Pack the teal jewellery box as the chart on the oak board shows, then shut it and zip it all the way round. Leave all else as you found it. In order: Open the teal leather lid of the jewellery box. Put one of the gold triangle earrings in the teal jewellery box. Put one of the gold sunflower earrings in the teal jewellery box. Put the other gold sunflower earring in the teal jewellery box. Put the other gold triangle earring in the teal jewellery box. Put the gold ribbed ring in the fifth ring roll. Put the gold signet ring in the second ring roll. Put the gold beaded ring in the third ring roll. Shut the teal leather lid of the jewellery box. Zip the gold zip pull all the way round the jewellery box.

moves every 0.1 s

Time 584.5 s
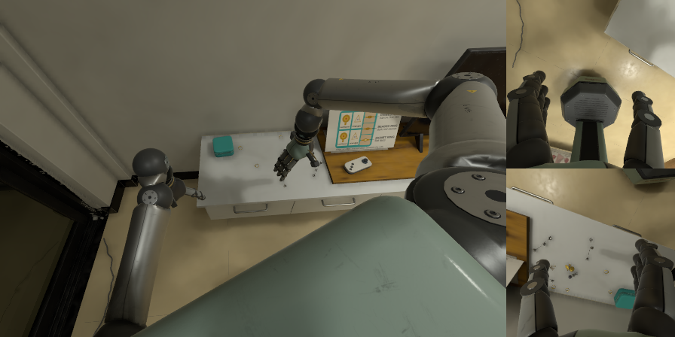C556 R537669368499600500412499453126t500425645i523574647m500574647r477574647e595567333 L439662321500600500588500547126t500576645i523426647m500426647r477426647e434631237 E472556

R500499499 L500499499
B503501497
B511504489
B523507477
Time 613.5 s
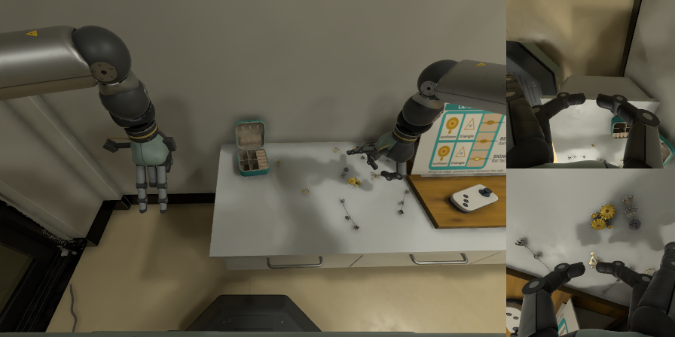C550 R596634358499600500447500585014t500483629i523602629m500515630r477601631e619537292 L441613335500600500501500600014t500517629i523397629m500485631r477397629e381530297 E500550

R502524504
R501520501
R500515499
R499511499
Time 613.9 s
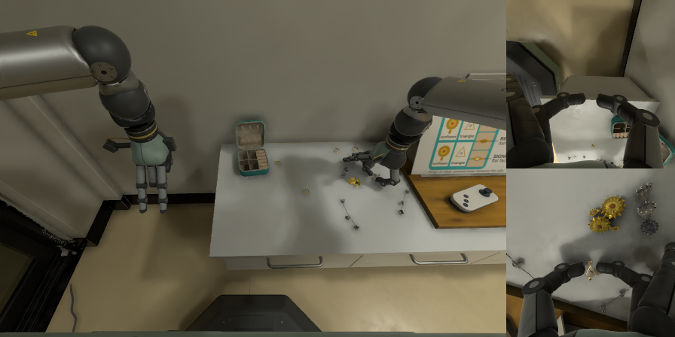C550 R596644359500600500445500583014t500483629i523602629m500515630r477601631e618541295 L441613335500600500501500600014t500517629i523397629m500485631r477397629e381530297 E500550

R500505499
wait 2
R500501499m500500501
R500500499t500501501m500499501
Rt500504501m500496501
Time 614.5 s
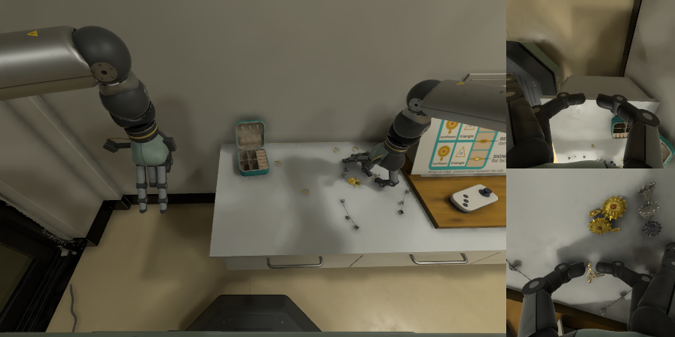C550 R596644359499600500445500583013t500484628i523602629m500514630r477601631e618542295 L441614336500600500501500600014t500517629i523397629m500485631r477397629e381530297 E500550

hold
Rt500504500m500495500
Rt500504500m500495500
Rm500495500
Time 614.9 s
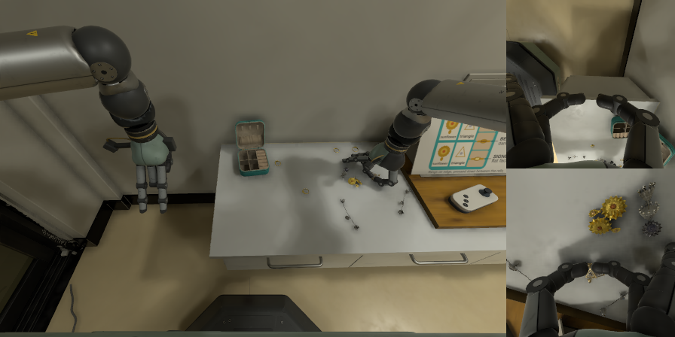C550 R596644359499600500445500583003t500488629i523602629m500509630r477601631e618542295 L441613335500600500501500600014t500517629i523397629m500485631r477397629e381530297 E500550

Rt500503500m500496500
Rt500503500m500496500
Rt500500499i500499501m500498499r500501499
Rt500500499i500495504r500498501
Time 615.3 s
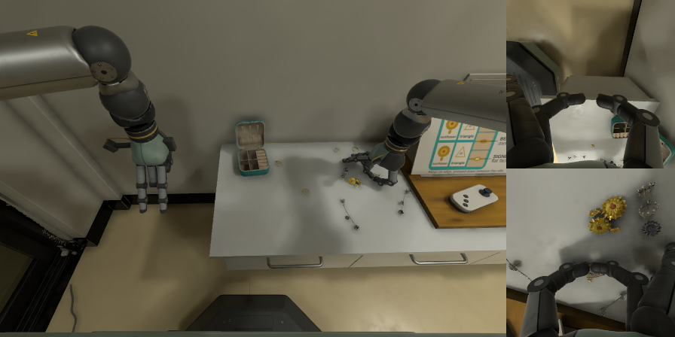C550 R596644359499600500445500583000t500489629i523602629m500507631r477601631e618542295 L441613335500600500501500600014t500517629i523397629m500485631r477397629e381530297 E500550

Ri500494505m500498498r500497503
Rt500502499i500494505m500497499r500497503
R501500499500500499500i500494504r500497503
Ri500494505
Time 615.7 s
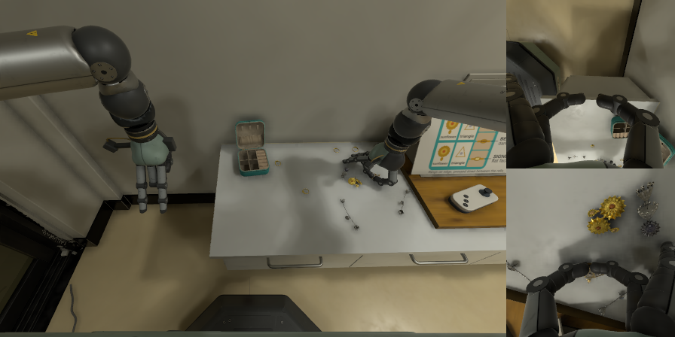C550 R596644359499600501445499583001t500489628i523599632m500507630r477600632e618542294 L441613335500600500501500600014t500517629i523397629m500485631r477397629e381530297 E500550

hold
hold
R501496498i500494505
R500491498
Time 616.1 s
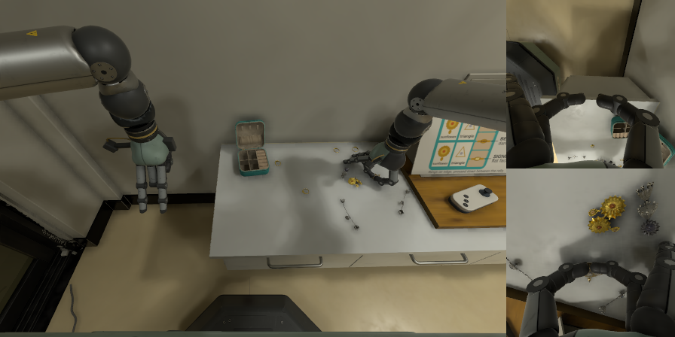C550 R596643359500600501445499583001t500489629i523596635m500507630r477598634e618541294 L441613335500600500501500600014t500517629i523397629m500485631r477397629e381530297 E500550

R500484499i500497503r500498502
R496478500499499500500i500500499
R479478501499493500500e490486507
R459482502500486500500e482485514
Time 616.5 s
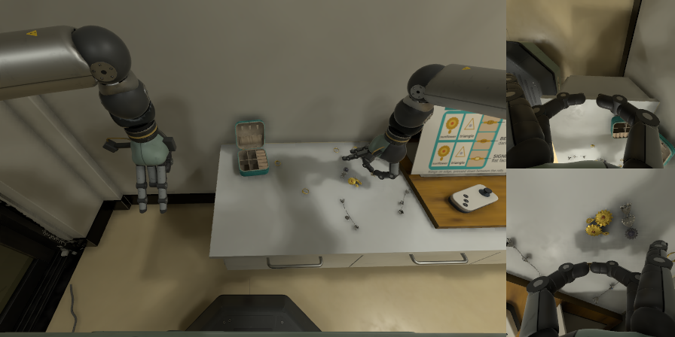C550 R593636359500600500441500581001t500489629i523592638m500507630r477595635e617537294 L441613335500600500501500600014t500517629i523397629m500485631r477397629e381530297 E500550

R449487503500483500500
R447490503500483500500
R447492503500483500500
R447493503500483500500
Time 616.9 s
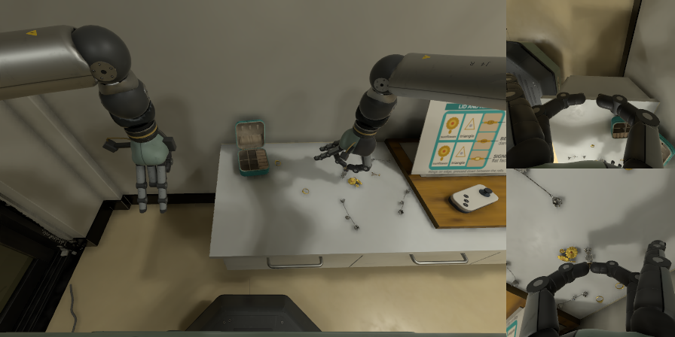C550 R567631361500600500420500561001t500489629i523590639m500507631r477595636e607533302 L441613335500600500501500600014t500517629i523397629m500485631r477397629e381530297 E500550

R447494504500483500500e468494520
R448495503500483500500e466494519
R447495503500483501500e463497519
R447496504500483501500e462498517
